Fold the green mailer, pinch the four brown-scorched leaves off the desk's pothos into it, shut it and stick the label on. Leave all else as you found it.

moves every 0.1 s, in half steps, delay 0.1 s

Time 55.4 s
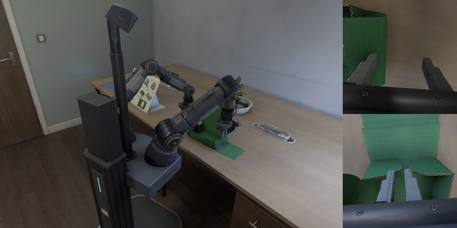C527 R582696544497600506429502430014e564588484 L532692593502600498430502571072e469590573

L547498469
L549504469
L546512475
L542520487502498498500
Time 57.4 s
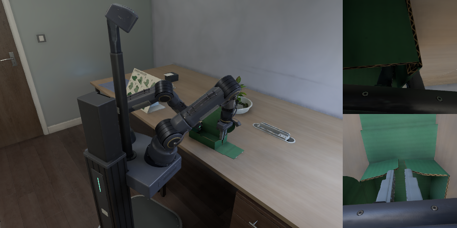C527 R581696544496600506429501429015e564588484 L549703587539573556431483570017e492604514

L498544500
hold
L498540500502500500497
L498538500502500500500
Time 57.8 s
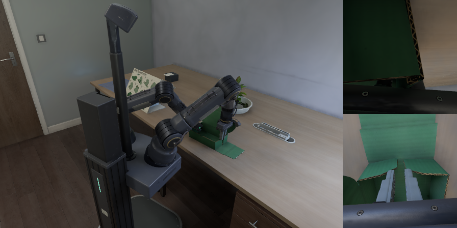C527 R581696543496600505429501429015e564588484 L549705587539574555431484570017e492605514

hold
hold
hold
L498514500504500500511
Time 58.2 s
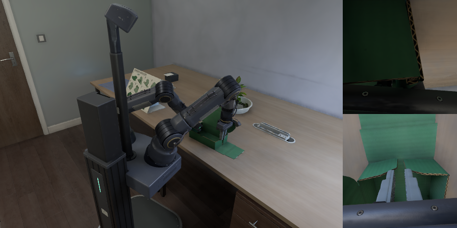C527 R581696543496600505429501429015e564588484 L549705587539574555431484570017e492605515

R498498500 L498494498502498502507
R498468498 L496492496494498508500
R498440498500502500540 L492496494482498516500
R506450490500516502540 L488500492476498518500
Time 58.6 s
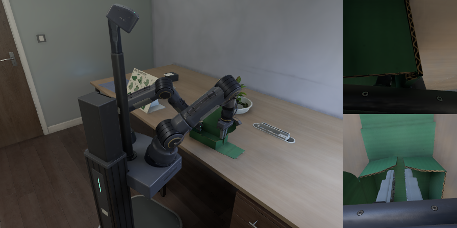C527 R582692543495600505429500430015e563587483 L549705586535578551431485571024e491601518

R516482480498530504540 L490498492474498518500e474464624
R525500472498536506540 L492498490474498518500e472480619
R524502474498536506540 L492498492474496518500e476496602
R525500472498538506540 L490500490472496517500
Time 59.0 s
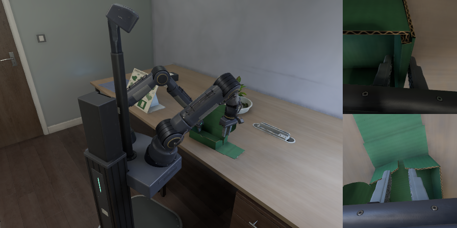C527 R586688539493600505416497446034e561583479 L547705585523591535431490572024e486593544

R523500472498538506531 L490500490470498517500
R523502472498538504500 L488500490472498517500
R524502474498538504500 L490500488472496517500
R525502472498538504500 L490500488472496517500
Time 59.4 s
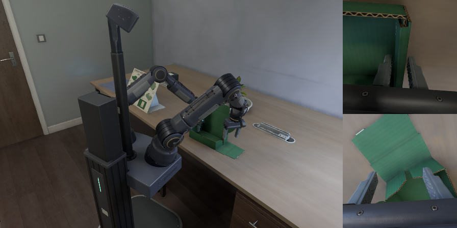C527 R591688533491599506404493473072e562583477 L546705582509598515430496572024e482595560

R525504472498536504500 L490498490474498516484
R525506472498538502500 L492498494484498510500
R525510472498538502500
R525512472496536500500
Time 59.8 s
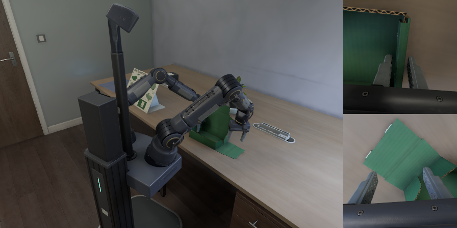C527 R597689528490599507401490502072e562584475 L544705581500600500429500571024e481601568

R525512470496536498500
R527514470496538498500 L498506500500500500490
R529518469494538498500 L498514500
R529522471494536496500
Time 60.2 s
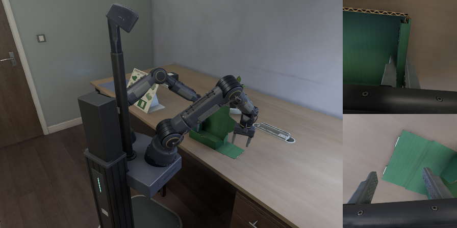C527 R603693521492599507405491530072e563585475 L544705581500600500429500571008e481601568

R529524473494536494500e510514502
R529522471494538494500
R529522469494536496500
R527522470494536496500
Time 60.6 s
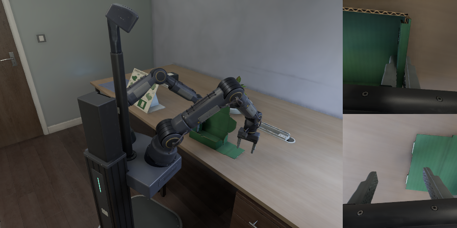C527 R609697515497600504415495553072e565587476 L544705581500600500429500571008e481601568

R525520470492534496500
R514510482496520496500
R504502496498506498500
hold
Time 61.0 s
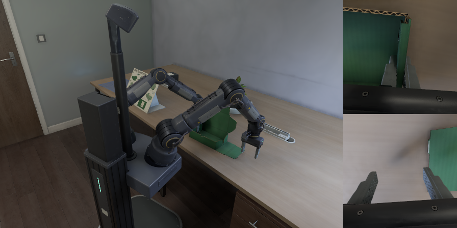C527 R615702510500600500429500571072e566590478 L544705581500600500429500571008e481601568

R498498500
hold
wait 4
R498526502
R498550504
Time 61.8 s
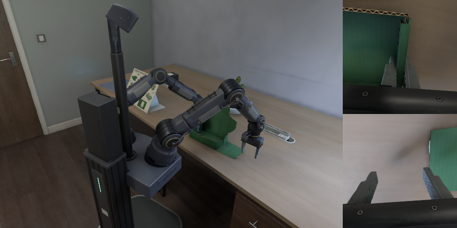C527 R615701510500600500429500571072e566590478 L544705581500600500429500571008e481601568

R496544504
R494520504
R490506508
R488502512
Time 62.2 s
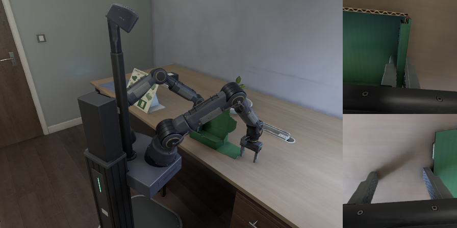C527 R614710511500600500429500571072e569594480 L545705581500600500429500571008e481601568

R486498512
R490494508
R494486504
R494478504
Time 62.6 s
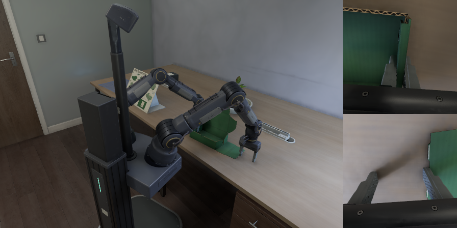C527 R613709512500600499429501571072e569594481 L545705581500600500429500571008e481601568

R492472506502500500500
R488468510
R484466516506500506500
R478466522512500512500
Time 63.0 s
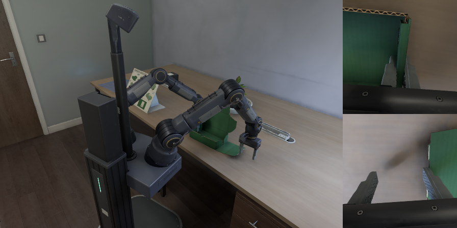C527 R613704512501600500429501571072e567590480 L545705581500600500429500571008e481601568

R469470529516500514500
R461476537518500516500
R453490545518500518500
R451506547518500518500
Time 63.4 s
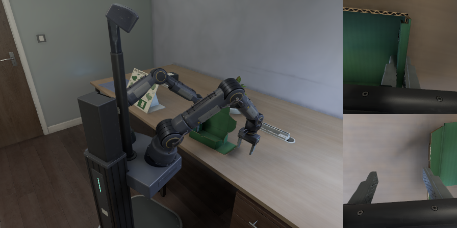C527 R609699516493599508430490570072e566588476 L544705581500600500429499571008e481602568

R472532525514500514500
R492550506508500508500
R498528500500500500500
R490490508494500492500
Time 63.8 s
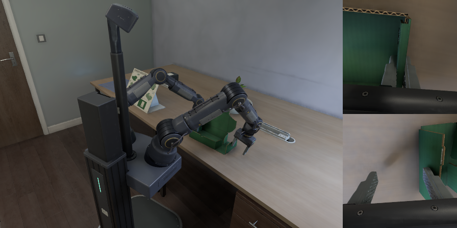C527 R602704523481596519432474568072e569594475 L544705581500600500429500571008e481601568

R484464516490500488500
R480456520486500488500
R474454524484500486500
R469456527484500484500
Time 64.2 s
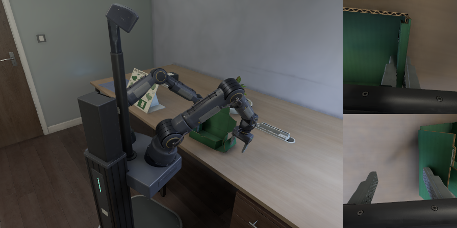C527 R600699525488599512431483570072e565588479 L544705581500600500429499571008e481601568

R465460533486500484500
R463466537486500488500
R463478543492500492500
R465488547
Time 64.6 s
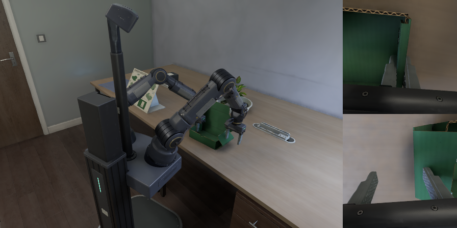C527 R593691532499600501430498571072e557580486 L544705581500600501429499571008e481601568

R465498549
R469504549
R477512548
R487520542500500498500
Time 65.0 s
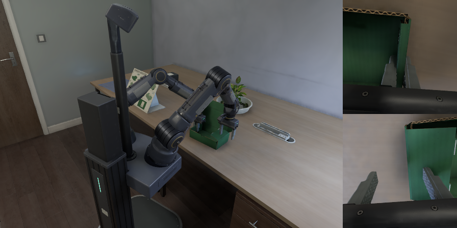C527 R587690541500600500429500571072e554580493 L545705581500600500428500570008e481602568

R499530528508500486500 L494514494500504500500
R510536512519500472500
R516538504523500466500
R516534504525500464460
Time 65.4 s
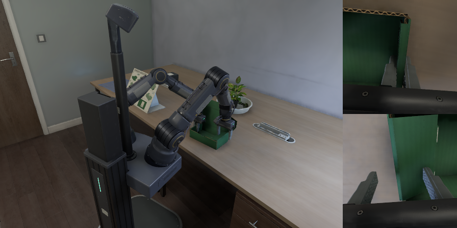C527 R586697548510599506429502571072e553581498 L545705581500600500428500570008e481601568

R508524504523498466460
R500510502519496470460
R496504500517496470500
R498502500517496468460
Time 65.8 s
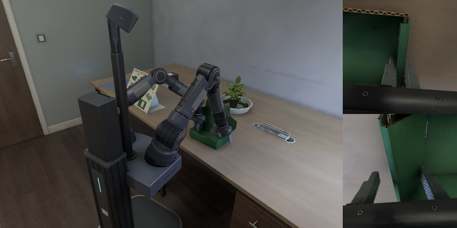C527 R588702549532592523429507570058e542579510 L545705581500600500429500571008e481601568

R502498498517496466472e384556624 L494514500
R504496498519496464500
R504498498515498470500
R502506500506500482497
